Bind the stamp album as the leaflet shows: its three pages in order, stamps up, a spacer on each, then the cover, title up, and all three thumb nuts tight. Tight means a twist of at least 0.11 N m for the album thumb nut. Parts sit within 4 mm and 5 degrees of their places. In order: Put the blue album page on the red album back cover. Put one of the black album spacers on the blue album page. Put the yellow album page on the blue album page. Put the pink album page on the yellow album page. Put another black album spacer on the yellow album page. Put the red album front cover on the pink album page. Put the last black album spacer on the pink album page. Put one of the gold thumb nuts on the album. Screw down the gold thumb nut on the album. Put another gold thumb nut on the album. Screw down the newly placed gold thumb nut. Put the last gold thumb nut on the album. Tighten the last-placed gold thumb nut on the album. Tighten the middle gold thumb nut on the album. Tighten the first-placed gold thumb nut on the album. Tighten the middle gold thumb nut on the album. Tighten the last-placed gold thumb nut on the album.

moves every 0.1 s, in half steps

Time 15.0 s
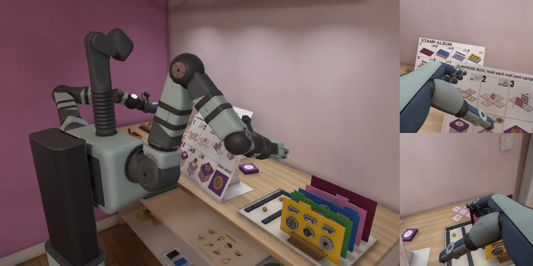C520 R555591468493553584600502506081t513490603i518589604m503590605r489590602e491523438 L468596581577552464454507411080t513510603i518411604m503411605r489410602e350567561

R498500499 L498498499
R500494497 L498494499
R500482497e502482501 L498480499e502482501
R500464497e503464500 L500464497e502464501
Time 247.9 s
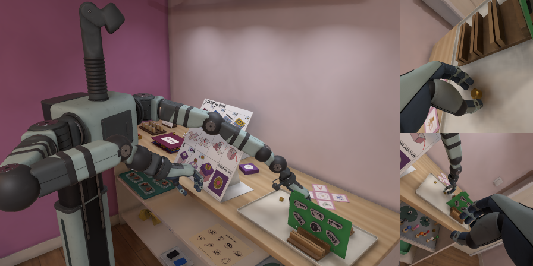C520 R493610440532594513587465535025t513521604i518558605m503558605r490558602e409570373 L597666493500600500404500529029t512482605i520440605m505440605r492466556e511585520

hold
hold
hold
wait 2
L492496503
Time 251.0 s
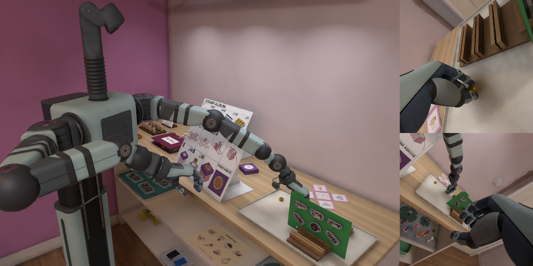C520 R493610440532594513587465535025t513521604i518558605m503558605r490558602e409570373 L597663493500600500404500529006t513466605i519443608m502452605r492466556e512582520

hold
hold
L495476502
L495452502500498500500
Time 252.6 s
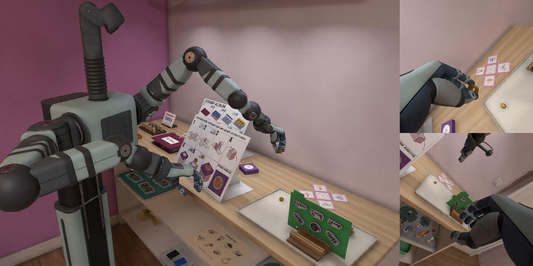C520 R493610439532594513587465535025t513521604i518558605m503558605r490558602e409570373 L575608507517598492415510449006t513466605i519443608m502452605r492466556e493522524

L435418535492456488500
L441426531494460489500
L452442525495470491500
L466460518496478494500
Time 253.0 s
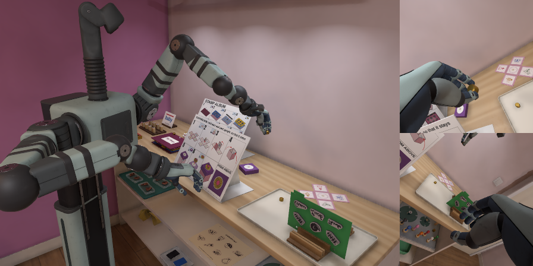C520 R493610439532594513587465535025t513521604i518558605m503558605r490558602e409570373 L562590514528596494436514424006t513466605i519443608m502452605r492466556e482512526

L483480510
hold
L499498502
hold
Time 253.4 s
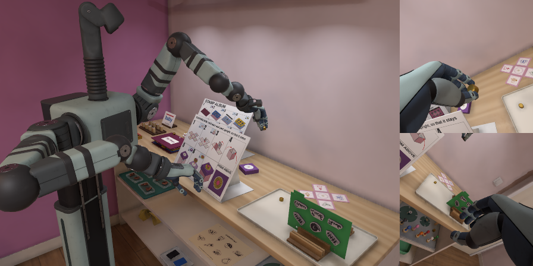C520 R493610439532594513587465535025t513521604i518558605m503558605r490558602e409570373 L560587515530595494440514421006t513466605i519443608m502452605r492466556e480511526

hold
hold
L499500502
hold
hold
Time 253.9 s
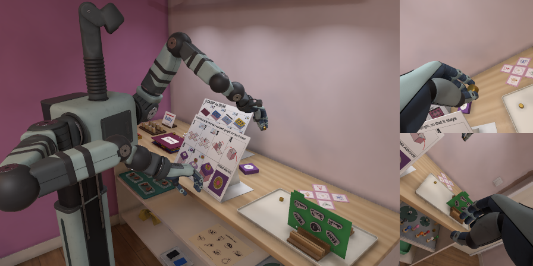C520 R493610439532594513587465535025t513521604i518558605m503558605r490558602e409570373 L561587515530595494440514421006t513466605i519443608m502452605r492466556e480511526

L499500502
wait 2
B499502501
B494506506
B488513512
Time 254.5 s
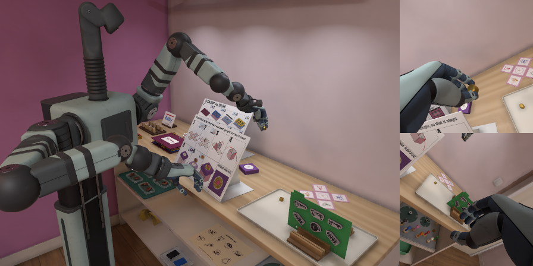C520 R493611440532594514587465536025t513521604i518558605m503558605r490558602e409570374 L560588517530595495440514421006t513466605i519443608m502452605r492466556e480511528

B481520519
B475528525
B469534532
L498500508498500499500 B464539537
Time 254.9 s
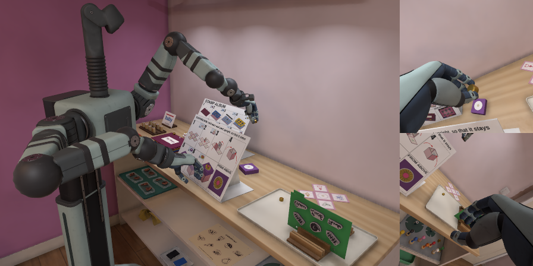C520 R493610458531594515584465541025t513521604i518558605m503558605r490558602e415570389 L556587538530595497445514418006t513466605i519443608m502452605r492466556e473511548

B459542541
B456546543
L496496500 B453549546
B451551549
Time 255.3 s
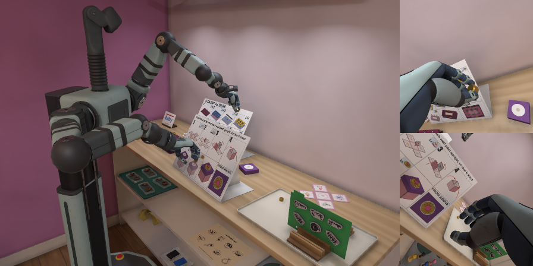C520 R489610499529594519578465552025t513521604i518558605m503558605r490558602e420570417 L541587587531595500457514411006t513466605i519443608m502452605r492466556e459511582

B450551550
B450551549
B451550548
B453549547
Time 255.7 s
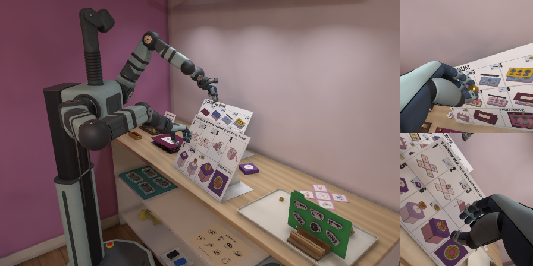C520 R479610541526594523570466563025t513521604i518558605m503558605r490558602e423570449 L517588635530595504470514405006t513466605i519443608m502452605r492466556e438511618

B457545544
B461542540
B465537535
B470532530
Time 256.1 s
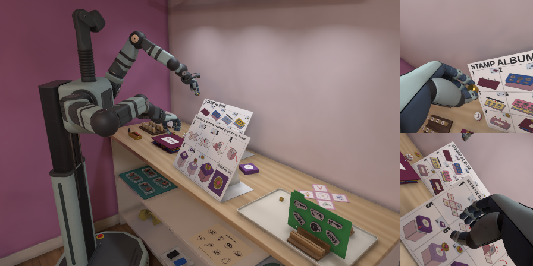C520 R467610574523594526562466571025t513521604i518558605m503558605r490558602e422570476 L493588672529595508482514403006t513466605i519443608m502452605r492466556e417511645

L498498494 B476525524
B483519518
B489512511
hold
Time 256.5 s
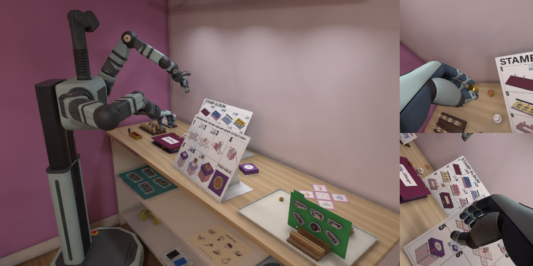C520 R459610589521594527558466574025t513521604i518558605m503558605r490558602e420570488 L480587688529595509487514402006t513466605i519443608m502452605r492466556e405511657

hold
hold
hold
hold
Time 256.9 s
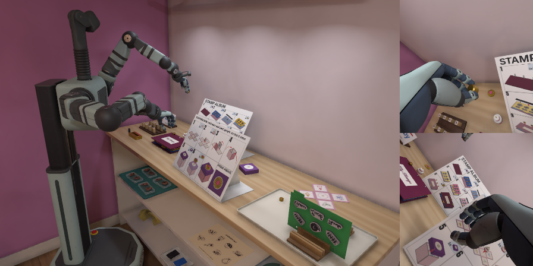C520 R460611588521594527558465574025t513521604i518558605m503558605r490558602e420570489 L481588687529595510487514402006t513466605i519443608m502452605r492466556e405511657

hold
hold
hold
hold
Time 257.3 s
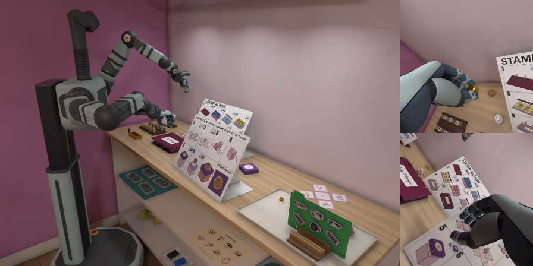C520 R459610588521594527558465574025t513521604i518558605m503558605r490558602e420570489 L480587688529595510488514402006t513466605i519443608m502452605r492466556e405511657

hold
hold
L493518508494490499500
L489542516489480498500
